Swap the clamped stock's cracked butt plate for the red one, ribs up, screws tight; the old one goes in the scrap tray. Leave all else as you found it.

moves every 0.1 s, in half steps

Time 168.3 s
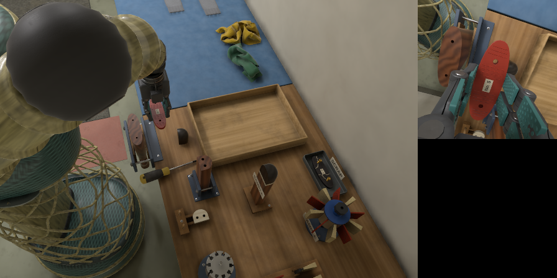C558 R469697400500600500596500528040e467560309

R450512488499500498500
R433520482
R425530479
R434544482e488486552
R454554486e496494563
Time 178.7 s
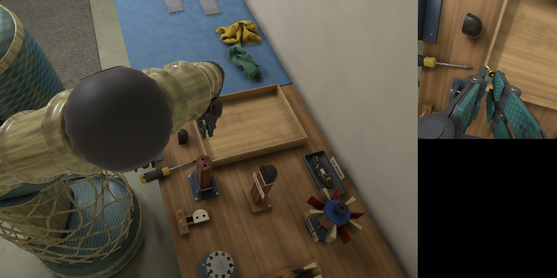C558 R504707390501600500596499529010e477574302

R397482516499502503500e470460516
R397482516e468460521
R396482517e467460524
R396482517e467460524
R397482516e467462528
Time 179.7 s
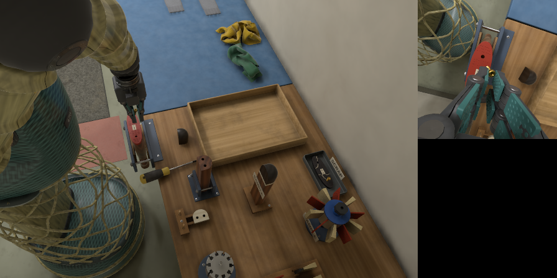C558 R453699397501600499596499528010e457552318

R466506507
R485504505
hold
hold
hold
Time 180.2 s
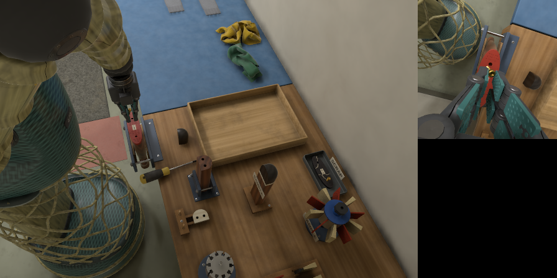C558 R448699398500600499596500528010e456551321

R500508500503500492500
R500514500504500485500
R498514501505500482500
R499514503505500482500
R500510500
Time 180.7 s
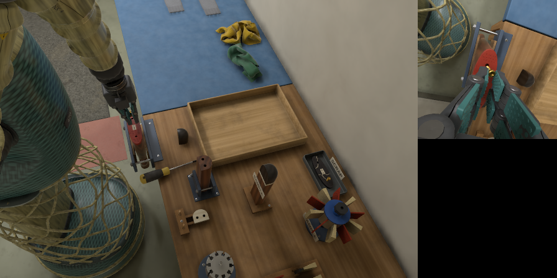C558 R448703399513599503595487528010e445543334

Re479490521
hold
hold
hold
hold
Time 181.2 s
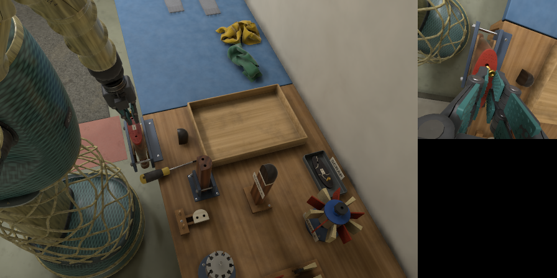C558 R448703399513599503595486528010e442542336

R500502500
R500506500
R500510500
R500512500
R500512500
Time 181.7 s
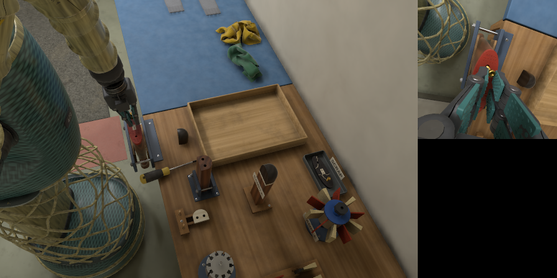C558 R448705398513599503595487528010e442542339

R500510500
R500510500
R500510500
R500510500
R500512500
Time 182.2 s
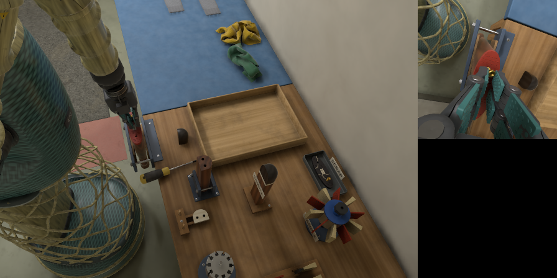C558 R448708398513599503595487528010e442543344

R498512501
R504496500
R504496500
hold
hold
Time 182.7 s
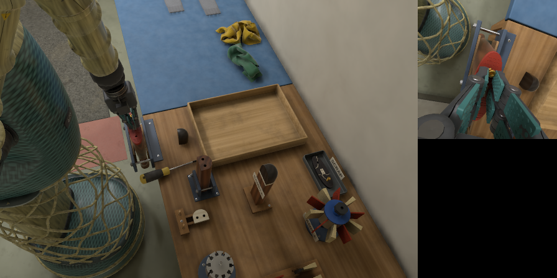C558 R448709398513599503595487529009e443543344

hold
hold
R505500502501502497500
R508502503
hold
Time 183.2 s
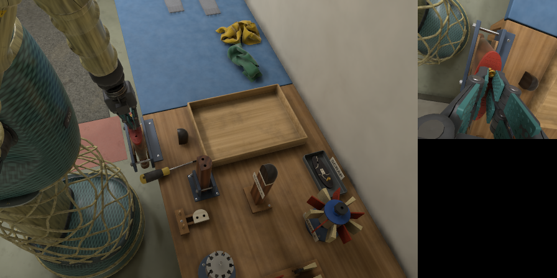C558 R448708399513599504595486528009e442543345

hold
hold
R502500499500500500500
hold
hold
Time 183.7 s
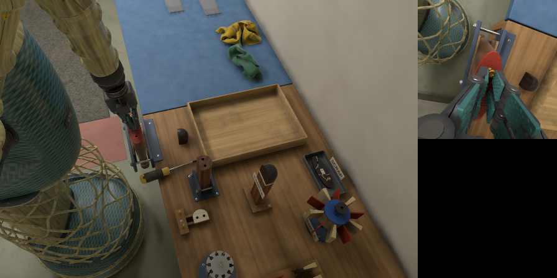C558 R448709398512599504595487529009e443543344

hold
R500500500500500500500
hold
hold
hold
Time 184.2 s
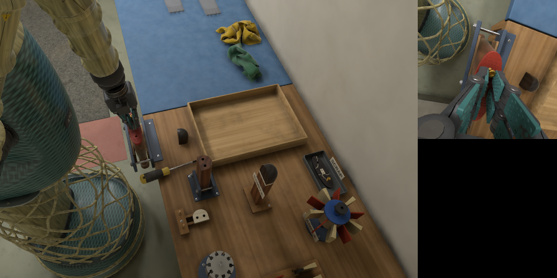C558 R448709398512599504595487529009e443543343

R500500500500500500515
hold
hold
hold
hold
hold
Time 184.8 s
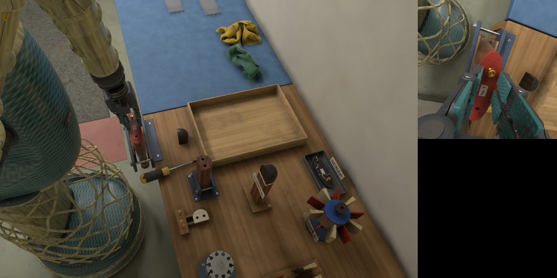C558 R448709398512599504595487529025e443543343

R503474501499502498500
R508444503500502496500
R519420498501500493500
R532412492503500492500e475482388
R560430486504500489500
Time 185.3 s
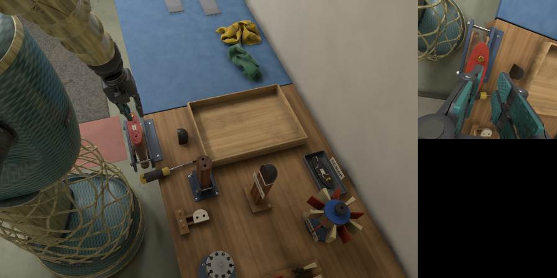C558 R452693398517598505594482528025e439540323

R588456480506500484500
R603480475506500480500
R607492473506500480500
R607496475508500479500e513510476
R609498474507500477500e521514475
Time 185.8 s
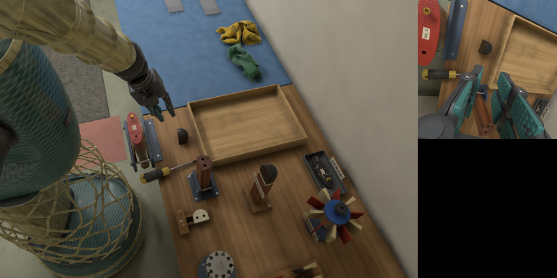C558 R478686391533594511590465526025e438540311

R610500472507500477500
R608500472508500479500
R607498475506500480500
R607498473505500482500
R608498472504500485500
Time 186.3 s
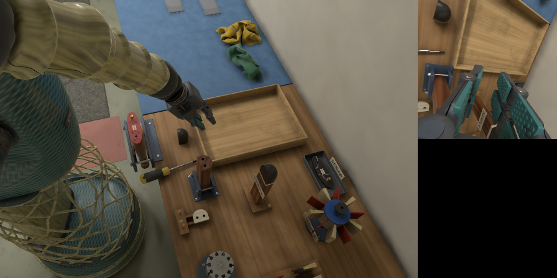C558 R505686385548586516583449524025e445545304

R608500472505500487500
R607500475504500489500
R607500475
R608498472
R607498473498500501500e523514522
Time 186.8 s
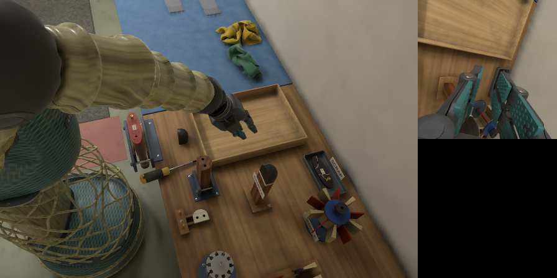C558 R534686377554582519579442522025e454552301

R607500473497500503500e531518519
R608500472497500508500e546540486
R608500472496500511500e563570440
R607500473495500513500e568588427
R606498471494500516500e568592442
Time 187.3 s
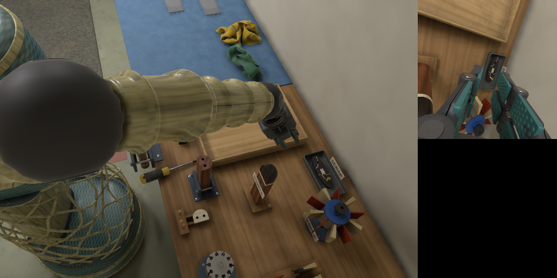C558 R567686369547587516584451524025e468566292

R605498474493500519500e567590465
R604502477492500521500e566588490
R603510475492500521500e566588514
R601524476492500521500e568590533
R597538476490500522500e569594550
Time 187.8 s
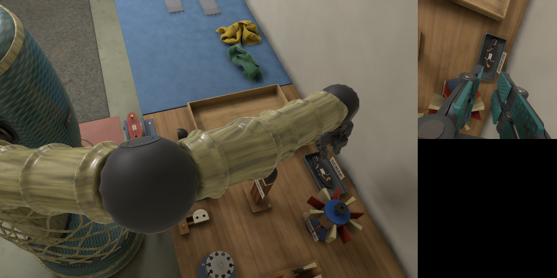C558 R595688361527596510592472527025e487592291

R583558480490500522500e568600561
R570576485492500521500e561606567
R554590488491500519500e553606568
R538598491492500517500e543600566
R523594496492500512500
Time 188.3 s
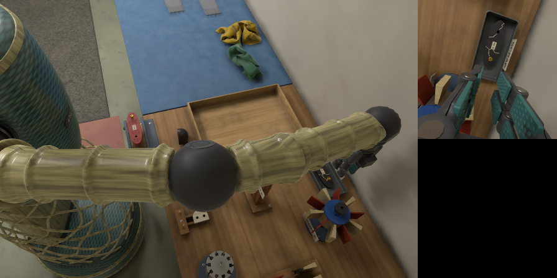C558 R611707357507600504596492529025e502621308

R512582501494500507500
R504562500497500503500
R501542502
R500520500
hold
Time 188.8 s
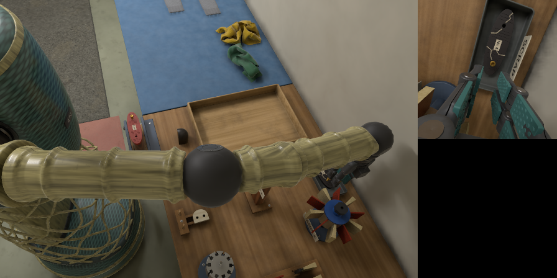C558 R614725356501600501596499529025e506633314

hold
hold
R501512502
R502526504
R502538505498500501500
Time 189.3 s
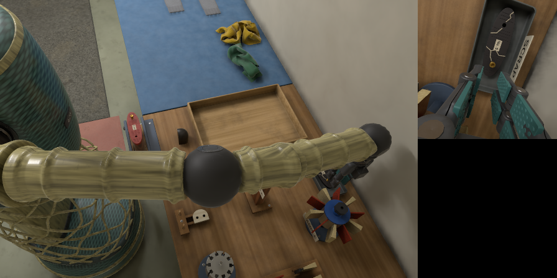C558 R614728357501600501596499529025e506635314

R502540505
R502538504
R501528502
R499520503
R499512503
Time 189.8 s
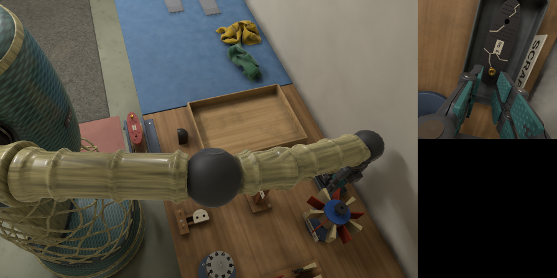C558 R614737357501600500596500529025e507642316

R500504500
R500500500
R500500500500500500483
hold
hold
